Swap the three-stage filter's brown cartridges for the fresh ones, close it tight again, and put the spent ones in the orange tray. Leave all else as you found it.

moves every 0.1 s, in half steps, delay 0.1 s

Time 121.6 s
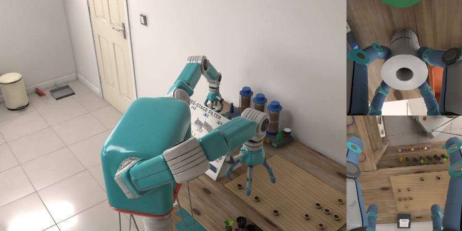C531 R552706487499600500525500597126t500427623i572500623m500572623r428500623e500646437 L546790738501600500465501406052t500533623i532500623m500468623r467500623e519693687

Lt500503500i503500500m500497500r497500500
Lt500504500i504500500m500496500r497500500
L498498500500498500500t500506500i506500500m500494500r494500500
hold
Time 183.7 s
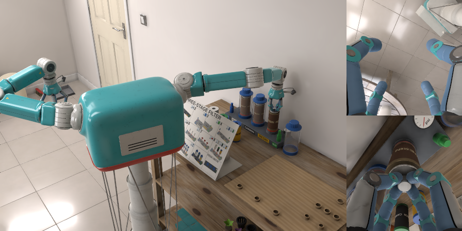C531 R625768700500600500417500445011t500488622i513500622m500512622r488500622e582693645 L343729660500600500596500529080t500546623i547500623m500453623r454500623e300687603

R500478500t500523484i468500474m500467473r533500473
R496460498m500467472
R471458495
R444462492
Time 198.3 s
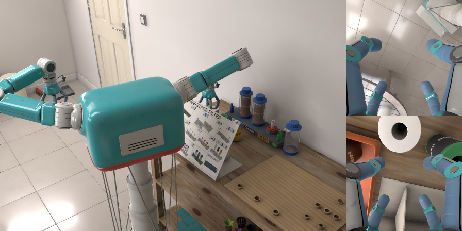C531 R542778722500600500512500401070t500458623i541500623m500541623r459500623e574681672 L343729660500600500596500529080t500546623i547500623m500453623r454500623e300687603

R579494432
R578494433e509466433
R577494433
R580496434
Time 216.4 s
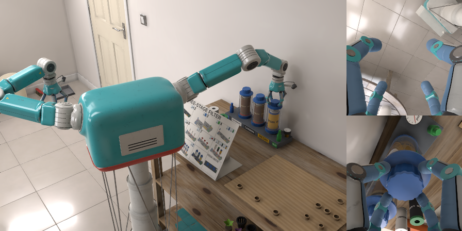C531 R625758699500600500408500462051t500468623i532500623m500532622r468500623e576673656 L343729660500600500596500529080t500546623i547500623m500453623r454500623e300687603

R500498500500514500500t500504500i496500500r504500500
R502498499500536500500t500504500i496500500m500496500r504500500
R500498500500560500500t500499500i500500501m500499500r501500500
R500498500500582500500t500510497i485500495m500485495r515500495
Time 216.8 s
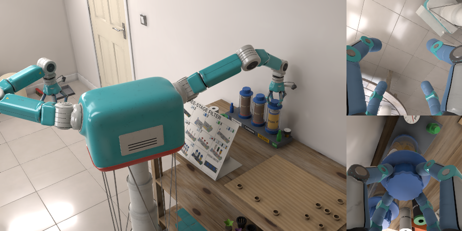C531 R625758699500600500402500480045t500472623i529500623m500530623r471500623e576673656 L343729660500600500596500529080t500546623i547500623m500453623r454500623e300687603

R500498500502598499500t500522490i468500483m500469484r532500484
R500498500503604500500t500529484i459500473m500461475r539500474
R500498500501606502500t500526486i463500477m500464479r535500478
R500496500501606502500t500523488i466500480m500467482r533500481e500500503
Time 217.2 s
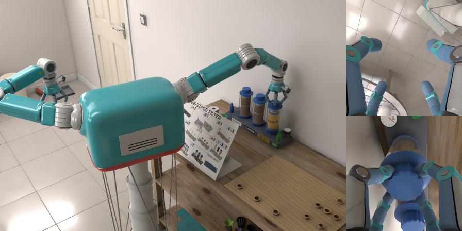C531 R625758699500600500414500551040t500474622i527500622m500528622r474500622e575672658 L343729660500600500596500529080t500546623i547500623m500453623r454500623e300687603

R500496500500606500500t500521489i468500482m500469483r531500483
R500496500500606500500t500521490i469500483m500470484r530500484
R500496500501606502500t500520490m500470485r529500484
R501496502503606500500
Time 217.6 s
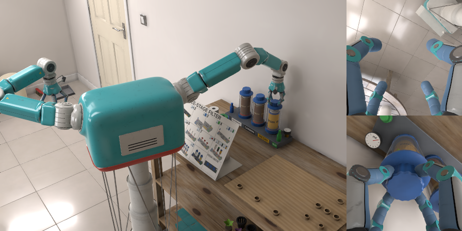C531 R625758699500600499476501597041t500474622i528500622m500528622r473500622e575671659 L343729660500600500596500529080t500546623i547500623m500453623r454500623e300687603

R501496502502590499500t500513495i480500492m500481493r519500492
R501496502500550500500t500502499i496500499m500497499r504500499
Rt500499500i501500500m500501500r499500500
R501498502500498500500t500498500i502500500m500502500r498500500
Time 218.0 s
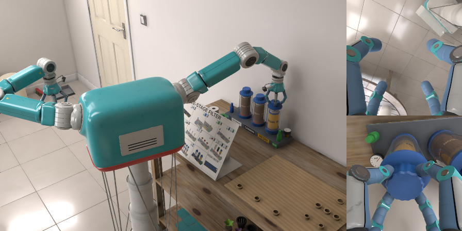C531 R625758699500600499528501596043t500472622i529500623m500528622r472500622e574671660 L343729660500600500596500529080t500546623i547500623m500453623r454500623e300687603

R500498500500478500500t500498500i503500500m500503500r497500500
R500498500500442500500t500496500i505500500m500505500r495500500
R500498500500414500500t500495500r494500500e504504489
R500498497500404500500t500495500
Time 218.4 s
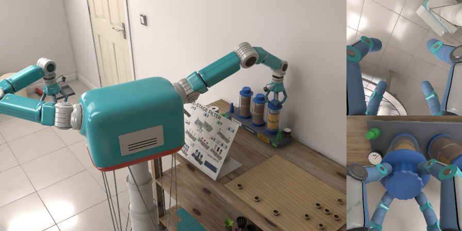C531 R625758700500600500499500600051t500468623i533500623m500532622r468500623e575672659 L343729660500600500596500529080t500546623i547500623m500453623r454500623e300687603

R500498497500404500500t500498500i502500500m500502500
R500498497499404498500
R500498500499404498500t500500501m500501501
R500498500500402500500
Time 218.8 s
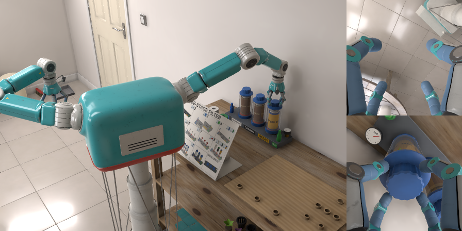C531 R625758699500600500433501574057t500465623i535500623m500535622r465500623e575672658 L343729660500600500596500529080t500546623i547500623m500453623r454500623e300687603

R502498499500402500500
R502498499500402500500
R499498498499402498500e506506491
R499498498499404498500
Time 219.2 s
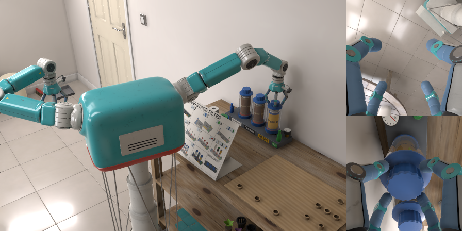C531 R625758700500600500400500509058t500464623i536500623m500535623r465500623e576673657 L343729660500600500596500529080t500546623i547500623m500453623r454500623e300687603

R500498500500418500500t500506500i495500500m500495500r504500501
R502498499500454500500
Rt500506500i495500500m500495500r504500500
R499498498500502500500t500505500i495500500m500494500r505500500
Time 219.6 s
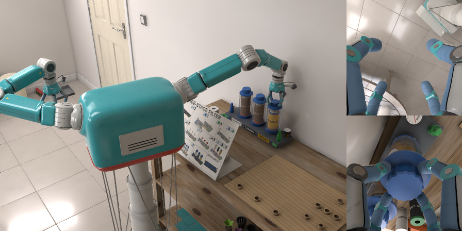C531 R625758700500600500407500462049t500470623i532500623m500532623r467500623e576673656 L343729660500600500596500529080t500546623i547500623m500453623r454500623e300687603

R499498498500516500500t500502499i498500499m500497499r503500499
R502498499500536500500t500512496i485500495m500484494r516500495
R500498500500560500500t500521490i472500487m500471486r528500487
R500496500500584500500t500524488i468500483m500467482r532500483
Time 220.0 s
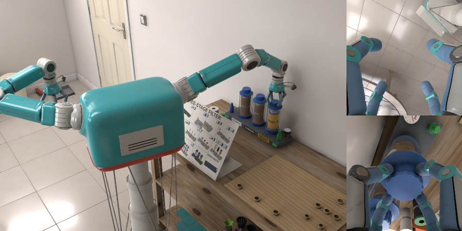C531 R625758699500600500402500481043t500473623i528500622m500529623r472500623e576673657 L343729660500600500596500529080t500546623i547500623m500453623r454500623e300687603

R500496500501598502500t500522489i471500485m500469484r528500485
R500496500503604500500t500520491i473500487m500471486r527500487
R500496500502606499500t500519492i474500488m500472487r526500488
R500496500500604500500r525500488e500500500
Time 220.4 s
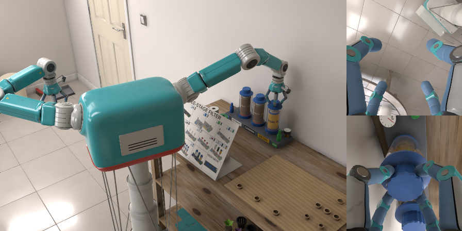C531 R625759699500600500414500552042t500473623i528500622m500528623r473500622e575672658 L343729660500600500596500529080t500546623i547500623m500453623r454500623e300687603

R500496500501604502500t500518492i475500488m500473487
R501496502501604502500i475500489r524500489
R501496502500606500500t500518492i476500489m500474488
R500496503502606499500r523500489
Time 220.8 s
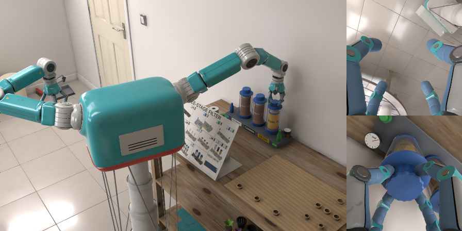C531 R625759699500600499476501597042t500473623i528500622m500528623r473500622e575672659 L343729660500600500596500529080t500546623i547500623m500453623r454500623e300687603

R501496502502588499500
R501496502503548500500
hold
hold
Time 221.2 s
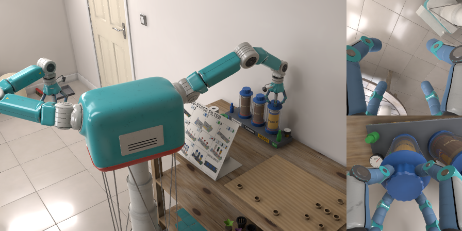C531 R625759699500600500527500596042t500473623i528500622m500528623r473500622e575671660 L343729660500600500596500529080t500546623i547500623m500453623r454500623e300687603

R501496502500500500500t500515493i479500491m500478490r520500491
Rt500507498i491500497m500490497r509500497
R501496502500498500500t500499500i501500500m500501500r499500500
R501496502502488499500t500498500i502500500m500502500r498500500
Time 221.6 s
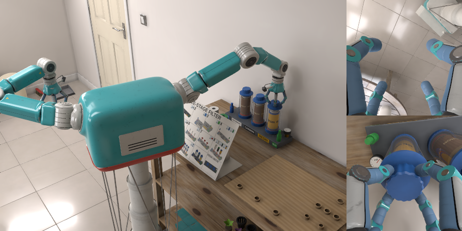C531 R625759699500600500528501596043t500472623i528500622m500529623r472500622e575671660 L343729660500600500596500529080t500546623i547500623m500453623r454500623e300687603

R501496502502454499500t500498500i503500500m500503500r497500500
R500496500499420498500t500497500i503500500m500504500r497500500
R502498499499406498500t500495500i505500500m500505500r495500500
R500500497500404500500t500495499e506506491
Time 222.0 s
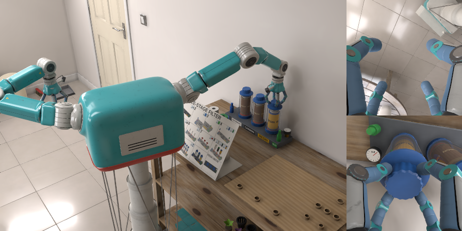C531 R625758700500600500487500599051t500468623i532500623m500532623r469500623e575671659 L343729660500600500596500529080t500546623i547500623m500453623r454500623e300687603

R500498497500404500500t500497500
R500498500500404500500
R502498499499402498500m500501500
R500498500499404498500
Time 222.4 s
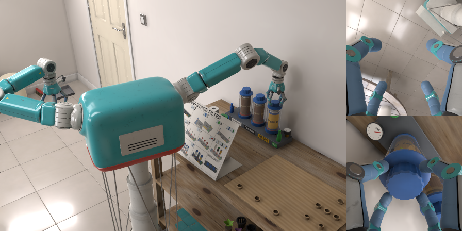C531 R625759699500600500424500565058t500464623i535500623m500535623r465500623e576672658 L343729660500600500596500529080t500546623i547500623m500453623r454500623e300687603

R499498498499404498500
R499498498500402500500
R502498499500404500500
R502498499500410500500t500504500i497500500m500496500r503500500e505508494
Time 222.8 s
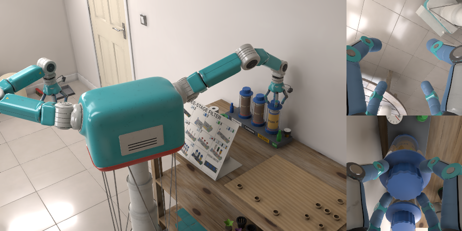C531 R625758699500600500400500497058t500464623i535500623m500535623r465500623e576673657 L343729660500600500596500529080t500546623i547500623m500453623r454500623e300687603

R499498498500444500500t500505500i496500500r504500500
R499498498500478500500t500505500m500495500
R502498499499498498500t500505500i496500501m500496500r504500501
R500498500500510500500t500505500i496500501m500496500r504500501
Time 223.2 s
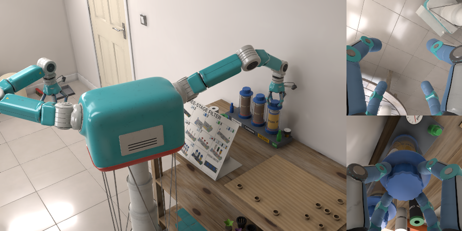C531 R625759699500600500407500463049t500469623i532500623m500531623r468500623e576673656 L343729660500600500596500529080t500546623i547500623m500453623r454500623e300687603

R500498500500530500500t500503500i496500500m500496500r504500500
R500498500500552500500t500505498i493500498m500492498r507500498
R500498500500576500500t500515494i479500491m500478491r521500491
R500498500501594502500t500523489i468500483m500468483r531500483
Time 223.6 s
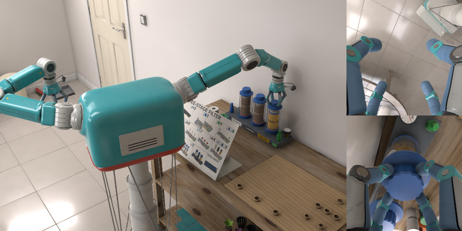C531 R625759700500600500400500491043t500472623i529500623m500529623r472500623e576673657 L343729660500600500596500529080t500546623i547500623m500453623r454500623e300687603

R500498500501602502500t500521490i471500486m500471485r528500486
R500496500500604500500t500519491i474500487m500472486r526500487
R500496500500606500500t500518492i475500488m500474487r524500488
R500496500503606500500t500517492m500474488r524500489e500498500
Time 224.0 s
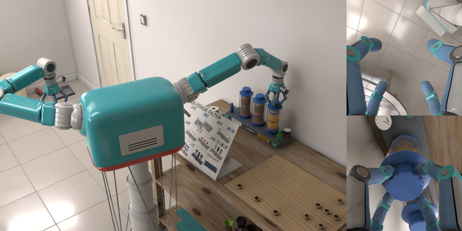C531 R625759699500600499422500563041t500474622i528500622m500528622r473500622e575672659 L343729660500600500596500529080t500546623i547500623m500453623r454500623e300687603

R500496500503604500500i475500489
R501496502500604500500
R500496503500606500500
R500496503502598499500t500514494i480500492m500480491r519500492
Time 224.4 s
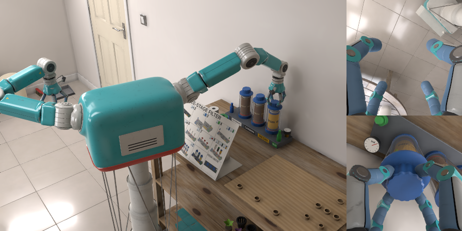C531 R625759699500600499490501600041t500473622i528500622m500528622r473500622e575672659 L343729660500600500596500529080t500546623i547500623m500453623r454500623e300687603

R501496502503562500500t500505498i493500498m500493498r507500498
R501496502501522502500t500499500i501500500m500501500r499500500
R501496502500502500500t500498500i502500500m500502500r498500500
R501498502500488500500t500497500i503500500m500503500r497500500
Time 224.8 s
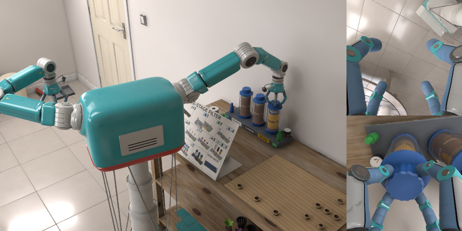C531 R625759699500600500528500596045t500471623i529500623m500529623r471500623e575671660 L343729660500600500596500529080t500546623i547500623m500453623r454500623e300687603

R500498500500454500500t500497500i504500500m500504500r496500500
R500498500500422500500t500495500i505500500m500505500r495500500e504504489
R500498497500406500500t500495500
R500498497500404500500t500497500r497500500
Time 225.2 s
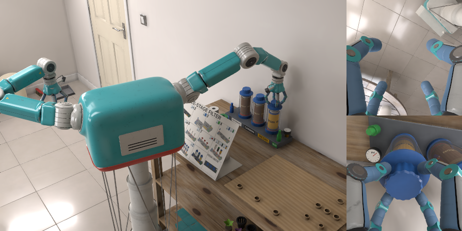C531 R625759700500600500487500599054t500466623i534500623m500534623r467500623e575672659 L343729660500600500596500529080t500546623i547500623m500453623r454500623e300687603

R500498497499404498500
R500498500499404498500
R500498500500404500500
R502498499500404500500
